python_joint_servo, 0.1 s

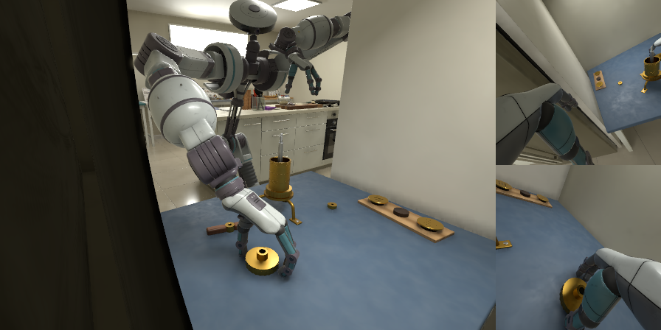R joints -65 116 45 63 146 -28 -50, 755 -675 20, 0 0 -100, 97 26 0, 84, tips 21 7 154, 33 113 155, 9 110 154. L joints 140 28 -94 144 81 -90 116, 414 -25 361, 0 0 -100, -100 0 0, 119, tips 21 13 152, 30 -130 154, 6 -130 154. Torso joints 510. Base. Camera 1041 -1027 398, -65 68 -33, 72 69 1
right.servo_j([-1.126, 2.020, 0.789, 1.092, 2.553, -0.480, -0.872])
right.gripper.move(0.084)
right.move_thumb(0.021, 0.007, 0.154)
right.move_index(0.033, 0.113, 0.155)
right.move_middle(0.009, 0.110, 0.154)
left.servo_j([2.436, 0.497, -1.648, 2.510, 1.413, -1.572, 2.018])
left.gripper.move(0.119)
left.move_thumb(0.021, 0.013, 0.152)
left.move_index(0.030, -0.130, 0.154)
left.move_middle(0.006, -0.130, 0.154)
torso.move(0.510)
base.move(0.000, 0.000, 0.000)

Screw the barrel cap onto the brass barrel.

right.servo_j([-1.140, 2.021, 0.798, 1.086, 2.562, -0.480, -0.884])
right.gripper.move(0.066)
right.move_thumb(0.022, 0.014, 0.154)
right.move_index(0.033, 0.108, 0.155)
right.move_middle(0.009, 0.107, 0.154)
left.servo_j([2.438, 0.494, -1.647, 2.506, 1.415, -1.572, 2.015])
